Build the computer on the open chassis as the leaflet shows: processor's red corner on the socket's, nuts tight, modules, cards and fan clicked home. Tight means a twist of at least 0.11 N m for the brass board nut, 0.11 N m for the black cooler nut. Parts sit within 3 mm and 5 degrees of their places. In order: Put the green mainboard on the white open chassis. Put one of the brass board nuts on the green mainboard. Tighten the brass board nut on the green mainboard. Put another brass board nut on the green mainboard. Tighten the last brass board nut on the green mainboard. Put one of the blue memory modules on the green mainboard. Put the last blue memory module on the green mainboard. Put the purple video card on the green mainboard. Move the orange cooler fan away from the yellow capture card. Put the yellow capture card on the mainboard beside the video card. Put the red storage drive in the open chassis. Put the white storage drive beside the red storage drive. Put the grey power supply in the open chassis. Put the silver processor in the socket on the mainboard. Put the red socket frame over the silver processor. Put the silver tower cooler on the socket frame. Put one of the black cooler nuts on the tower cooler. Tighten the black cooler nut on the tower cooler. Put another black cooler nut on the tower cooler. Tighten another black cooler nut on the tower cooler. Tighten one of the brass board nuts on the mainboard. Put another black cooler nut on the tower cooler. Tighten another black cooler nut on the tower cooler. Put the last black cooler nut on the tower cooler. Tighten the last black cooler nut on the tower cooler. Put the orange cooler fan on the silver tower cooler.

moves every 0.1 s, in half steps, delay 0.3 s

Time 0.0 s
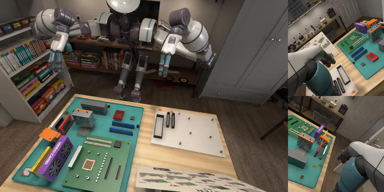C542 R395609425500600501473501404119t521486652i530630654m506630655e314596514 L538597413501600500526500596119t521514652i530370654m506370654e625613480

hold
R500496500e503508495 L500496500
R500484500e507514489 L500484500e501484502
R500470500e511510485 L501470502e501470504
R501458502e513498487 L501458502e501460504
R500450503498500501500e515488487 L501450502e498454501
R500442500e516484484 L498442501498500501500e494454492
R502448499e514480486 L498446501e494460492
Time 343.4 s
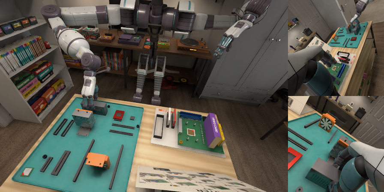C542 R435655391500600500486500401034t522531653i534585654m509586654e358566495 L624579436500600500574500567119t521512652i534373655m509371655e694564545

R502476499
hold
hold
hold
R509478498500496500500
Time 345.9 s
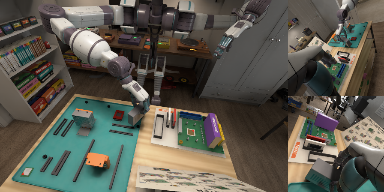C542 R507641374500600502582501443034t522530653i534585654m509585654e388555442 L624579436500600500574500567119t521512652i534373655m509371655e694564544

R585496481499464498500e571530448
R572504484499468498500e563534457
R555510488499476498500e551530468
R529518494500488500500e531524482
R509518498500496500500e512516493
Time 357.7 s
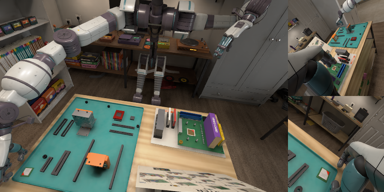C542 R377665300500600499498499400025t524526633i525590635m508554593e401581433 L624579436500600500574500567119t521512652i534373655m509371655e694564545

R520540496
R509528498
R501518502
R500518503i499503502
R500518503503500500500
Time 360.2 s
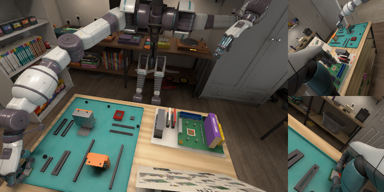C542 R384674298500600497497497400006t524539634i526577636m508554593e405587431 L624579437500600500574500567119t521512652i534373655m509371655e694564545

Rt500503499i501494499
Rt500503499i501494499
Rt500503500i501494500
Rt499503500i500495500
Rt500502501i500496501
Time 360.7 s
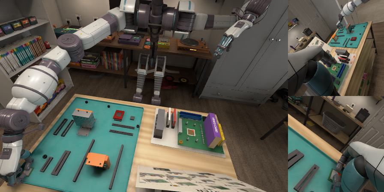C542 R384674298500600497497497400000t524544633i527573636m508554593e405587431 L624579437500600500574500567119t521512652i534373655m509371655e694564545

Rt500503500
Rt500503500
Rt500504500
Rt500500501i500501501
Rt500501499i500498500m500500499
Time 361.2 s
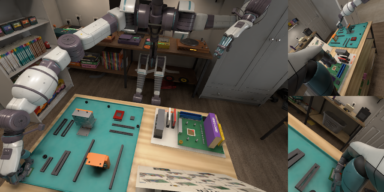C542 R384675299501600498497498400000t524548633i528566634m508554593e405587431 L624579436500600500574500567119t521512652i534373655m509371655e694564545

Rt501504498i501496499m501500496
Rt501506497i501494497
Rm500500496
Rm500500496
Rt501505498m500500496
R498502501m500500496e498490501
R500492503m500500496
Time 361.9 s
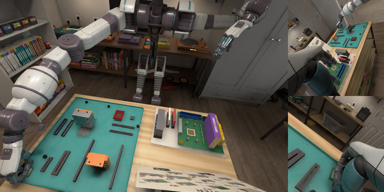C542 R384675299501600498497498400000t524550632i528564634m509554588e406587431 L624579436500600500574500567119t521512652i534373655m509371655e694564545

R498486501m500500496
R498482501i501495498m500500496
hold
Rm500501497
R500502500
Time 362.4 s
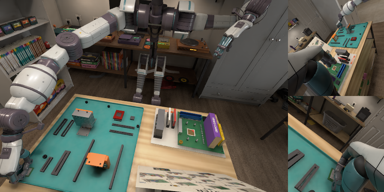C542 R384673299500600499497499400000t524549632i528565634m509554582e404585432 L624579436500600500574500567119t521512652i534373655m509371655e694564545

Rm500501499
hold
Rt501502500i500498500m500501498
Rt501500500i500500501m500500501
Rt500500499m500499503
Rt500501499i500499499m500499505
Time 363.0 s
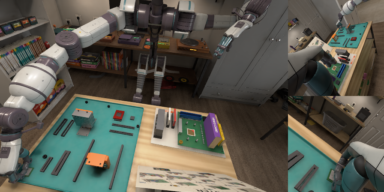C542 R384672299500600499498499400000t524549633i528565635m509556578e403584432 L624579436500600500574500567119t521512652i534373655m509371655e694564545

Ri500499499m500499505
hold
Rm500500502
Rt500499500i500502500m500500502
R500502500t500488504i498513503m500500503
Rt499478504i496526504
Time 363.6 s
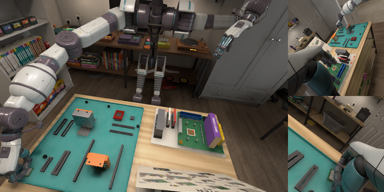C542 R384672299500600499498499400000t524548633i528565635m509554584e403584432 L624579436500600500574500567119t521512652i534373655m509371655e694564545

Rt500476503i496527503m500500507
Rt500483501
Ri499507500m500500505
hold
hold
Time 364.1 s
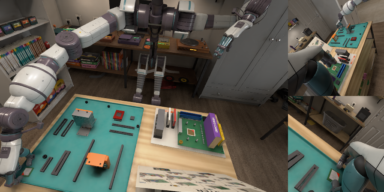C542 R384672299500600499498499400026t523526637i524591639m509554590e403584432 L624579436500600500574500567119t521512652i534373655m509371655e694564545

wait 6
R498488501t500504496i501497496
R494474502t500502499i500499500
R478466505t500504499i500497500m500500498
R468470509t500505499i500495500m500499496
R470482507t501501498i501498497m500500501
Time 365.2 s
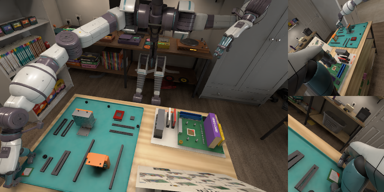C542 R384671299500600499498499400031t524522636i524594638m509554593e403583432 L624579436500600500574500567119t521512652i534373655m509371655e694564545

R478494505t500498501i500501500m500500502
R488502502t501504498i501497497m500501500
Rt500500499i500500499m500501501
hold
R500498500
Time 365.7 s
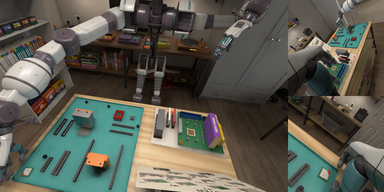C542 R377665301500600499498499400025t524526634i525590636m509554592e400581434 L624579436500600500574500567119t521512652i534373655m509371655e694564545

hold
hold
R512512498
R525526495
R533538493
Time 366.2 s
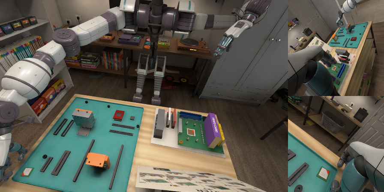C542 R377665301500600499498499400026t524526633i525590635m509555593e400581434 L624579436500600500574500567119t521512652i534373655m509371655e694564545

R532542491
R522538495
R507528499
R500516500
hold
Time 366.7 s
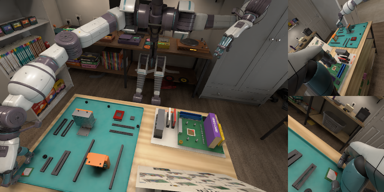C542 R383672299500600499498499400026t524526633i525590635m509555593e403585432 L624579436500600500574500567119t521512652i534373655m509371655e694564545

Ri500502502
hold
Rt500501500i500501502
Rt500505500i500497502
hold
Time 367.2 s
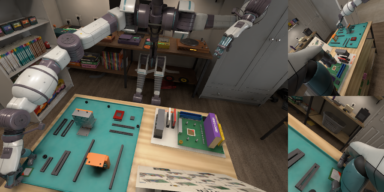C542 R384674299500600497497497400025t524526633i525588633m509555593e405587432 L624579437500600500574500567119t521512652i534373655m509371655e694564545

Rt500504500i500497501
Rt500503500i500497501
Ri500497501
Rt500502500i500497501
Rt500503500i500497501
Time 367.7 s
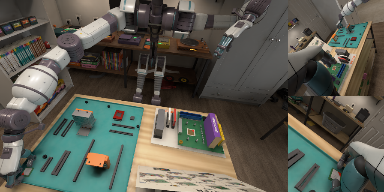C542 R384674299500600497497497400019t524531633i526585634m509555593e404587432 L624579437500600500574500567119t521512652i534373655m509371655e694564545

Ri500497501
Rt499503500i500497501
Rt499503500i500497501
Rt500503500i501496501
Rt500503500
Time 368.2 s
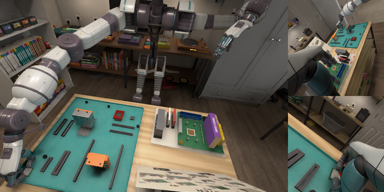C542 R384674299500600497497497400012t524535633i526580634m509555593e405587432 L624579437500600500574500567119t521512652i534373655m509371655e694564545

Rt500503500i500495500
Ri500495500
Rt500503500
Rt500503500i501495500
Rt500503500i501494499
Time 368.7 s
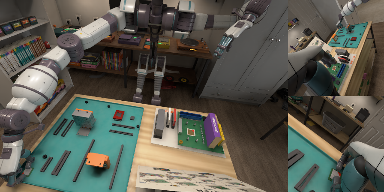C542 R384674299500600497497497400007t524539633i526578636m509555593e405587432 L624579437500600500574500567119t521512652i534373655m509371655e694564545

Rt500503500
Rt500503500i501494499
Rt500503500i500495500
Rt500503500i500496501
Ri500496501
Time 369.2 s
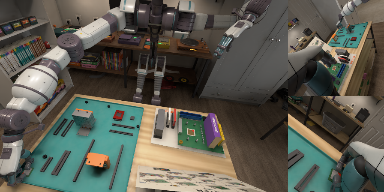C542 R384674298500600497497497400001t524543633i527574635m509555593e405587432 L624579437500600500574500567119t521512652i534373655m509371655e694564545

Rt500503500i500496501
Rt500503500
Rt500504500
hold
Rt501500500
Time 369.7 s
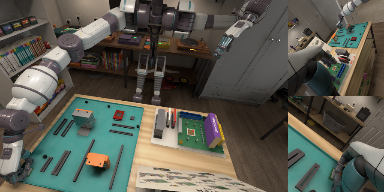C542 R384675299500600498497498400000t524547633i528566634m509555593e405587431 L624579436500600500574500567119t521512652i534373655m509371655e694564545

Rt501502498i501497499m500499498
Rt501505497i501495498m500499496
Rt501506497i501494497
Rm500500496
Rm500500496
R497500503m500500496
R497492503m500500496e488482505
R498484501m500500496e488478505
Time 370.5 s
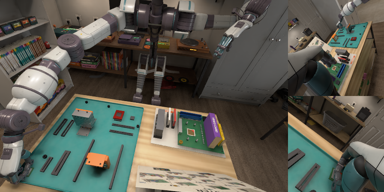C542 R384675299500600498497498400000t524549632i528564634m509554588e405587431 L624579436500600500574500567119t521512652i534373655m509371655e694564545

R500480500m500500496
Rm500500496
hold
Rm500501498
R500500500m500501498
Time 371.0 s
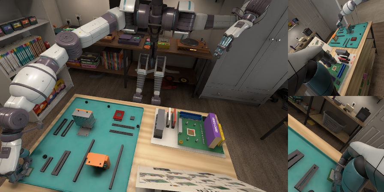C542 R384672299500600499497499400000t524549632i528564634m509554583e403583432 L624579436500600500574500567119t521512652i534373655m509371655e694564545

Rt501504499i501497499m500501498
Rt501500500i500501501m500501498
Rt500499500m500500501
Rt500493502i499508502m500499504
Rt499483504i497521504m500499507
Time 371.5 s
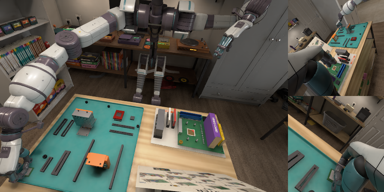C542 R384672299500600499498499400000t524549632i528564634m509555579e403583432 L624579436500600500574500567119t521512652i534373655m509371655e694564545

Rt500477504i496528503m500497510
Rt500481503i497523502m500499510
Rt500487501i498512500m500501508
Rt500495500
hold
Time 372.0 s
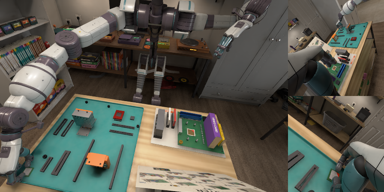C542 R384672299500600499498499400020t524530637i525588639m509553587e403583432 L624579436500600500574500567119t521512652i534373655m509371655e694564545

hold
hold
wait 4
R497488500t501503496i501496496
R493474501t500501499i500498500
R480466504t500504499i500496499m500499498
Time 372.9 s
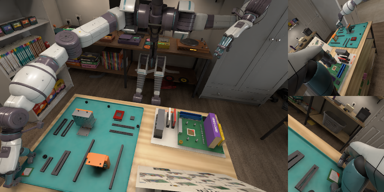C542 R384672299500600499498499400033t524522637i524595639m509555593e403583432 L624579436500600500574500567119t521512652i534373655m509371655e694564545

R468472509t499501499i500499499m500499500
R471484509t500500501i500500499
R478494505t500502500i500498499m500500499
R488500502t500499499i500501499m500500501
Rt500499500i500501500
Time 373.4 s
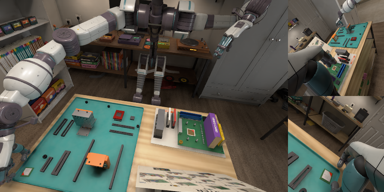C542 R379665300500600499497499400027t524525635i524591636m509554592e400580434 L624579436500600500574500567119t521512652i534373655m509371655e694564545

Rt501503497i501497498m500500499
Rt500500499i500499500m500501500
Rt500500499i500499499
R502504499t500499500
R512514498
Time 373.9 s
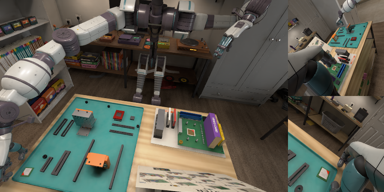C542 R377665301500600499498499400026t524526634i525590635m509554592e400581434 L624579436500600500574500567119t521512652i534373655m509371655e694564545

R525526495t500501500
R532538491
R532544491
R520538496
R504526499
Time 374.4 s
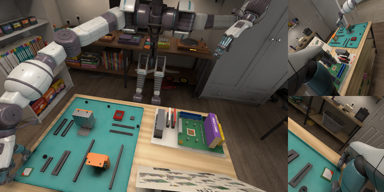C542 R380669300500600499498499400026t524526633i525590635m509555593e401582433 L624579436500600500574500567119t521512652i534373655m509371655e694564545

R498516501
Ri499502502
hold
Ri499502503
Rt500502500i500500502
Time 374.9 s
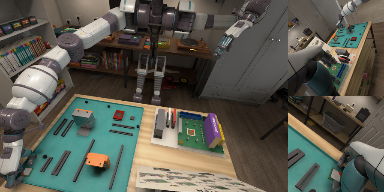C542 R384674299500600497497497400025t524526633i525589633m509555593e405586432 L624579437500600500574500567119t521512652i534373655m509371655e694564545

Rt500505500i500497502
hold
Rt500504500i500496501
Rt500503500i500496501
hold
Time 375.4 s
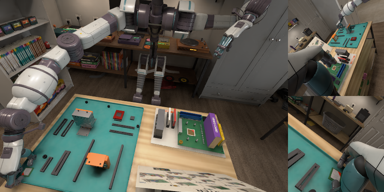C542 R384674299500600497498497400020t524530633i525586634m509555593e404587432 L624579437500600500574500567119t521512652i534373655m509371655e694564545

Rt500502500i500497501
Rt500502500i500497501
Rt500503500i500497501
Rt500503500i500496501
Rt500503500
Rt500503500i501496501
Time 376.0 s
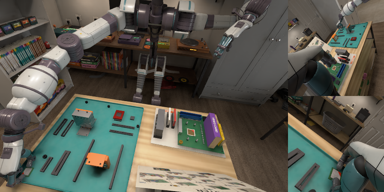C542 R384674299500600497497497400013t524534634i526581634m509555593e404587432 L624579437500600500574500567119t521512652i534373655m509371655e694564545

Rt500503500i501495500
Rt500503500
Rt500503500i501494500
Rt500503500
Rt500503499i501494499
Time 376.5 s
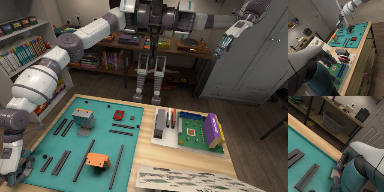C542 R384674299500600497497497400008t524538634i526579636m509555593e404587432 L624579437500600500574500567119t521512652i534373655m509371655e694564545

Rt500503499i501494499
Rt500503499i501494499
R501512502503500500500t500503500i500496500
Ri500497501
Rt500503501i500497502
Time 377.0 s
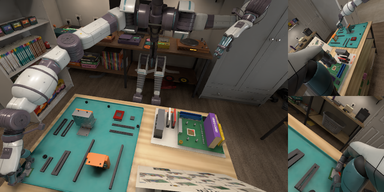C542 R384674299500600497497497400001t524542633i527572635m509555593e404587432 L624579437500600500574500567119t521512652i534373655m509371655e694564545

Rt500503500i500497501
Rt500504500
Rt500504500
R498510501
Rt500504500
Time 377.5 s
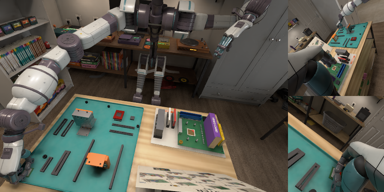C542 R384674299500600498497498400000t524546633i528566635m509555593e405587432 L624579437500600500574500567119t521512652i534373655m509371655e694564545

Rt500500499
Rt501503498i501497499m500499497
Rt501505497i501494498m500499496
Ri501494498
Rm500500496
R500508503m500500496
R500500503m500500496
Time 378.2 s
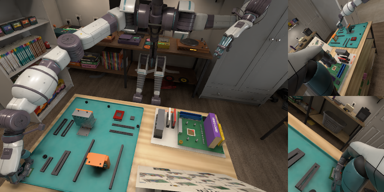C542 R384675299500600498497498400000t524549632i528564634m509554590e405587431 L624579436500600500574500567119t521512652i534373655m509371655e694564545

R498490501m500500496e490482503
R498484501t501506498m500500496e491478502
R500480500m500500496e493484504
Rt501507497m500500496
Ri501494497m500501497
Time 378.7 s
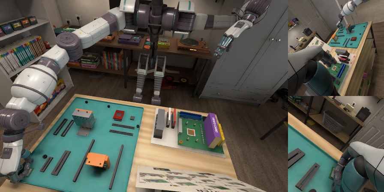C542 R384674299500600498497498400000t524549632i528564634m509554584e404585432 L624579436500600500574500567119t521512652i534373655m509371655e694564545

hold
Rm500501499
Rt501505498i501496498m500501498
Rt500501499i501500500m500501499
Rt500497500i500504501m500500501
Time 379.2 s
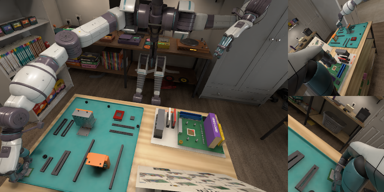C542 R384672299500600498497498400000t524549633i528564635m509555579e403583432 L624579436500600500574500567119t521512652i534373655m509371655e694564545

Rt500487503i498516503m500499507
Rt498476504i497523504m500499509
Rt500477504i496527503m500497511
Rt500484502m499499509
Rt501492500i498509500m499500506
Rt500497500
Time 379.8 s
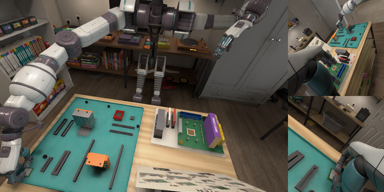C542 R384672299500600498497498400008t524538635i527578638m509555584e403583432 L624579436500600500574500567119t521512652i534373655m509371655e694564545

Ri499499500m500501501
Ri500499500
hold
hold
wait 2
R497486500t501502496i501498496
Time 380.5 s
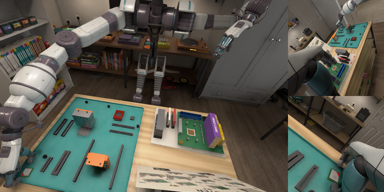C542 R384672299500600498497498400033t523521637i524595639m508554593e403583432 L624579436500600500574500567119t521512652i534373655m509371655e694564545

R493474501t500504497i500498498
R480466504t500503500i500498500m500500499
R471472509t500500499i500499499m501500500
R471482509t500501500i500501500m501500500
R477494506t500501500i500498499m500500499
Rt501504500i501495499m500500496
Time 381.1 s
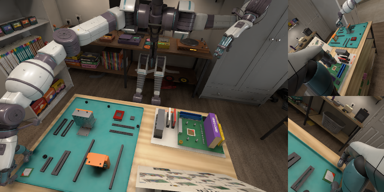C542 R381666300500600498497498400028t524525635i524592637m508554593e401581433 L624579436500600500574500567119t521512652i534373655m509371655e694564545

Rt501506499i501493497
R500500500i501495498m500500496
Rt500498499i500502500m500500503
Rt499497499
hold
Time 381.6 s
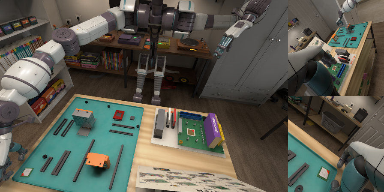C542 R377665301500600498497498400022t524529634i525587634m509554589e399580434 L624579436500600500574500567119t521512652i534373655m509371655e694564545

R506508498t500499500
R516520494
R526534491500498500500
R532542489
R529544491
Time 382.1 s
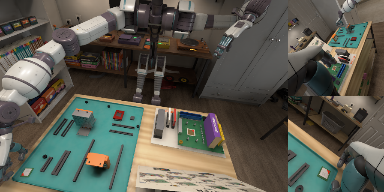C542 R378666301500600498497498400025t524527633i525590635m509554592e399581434 L624579436500600500574500567119t521512652i534373655m509371655e694564545

R515536496
R504520499
R500518503501498502500
Ri499503502
Ri499503502
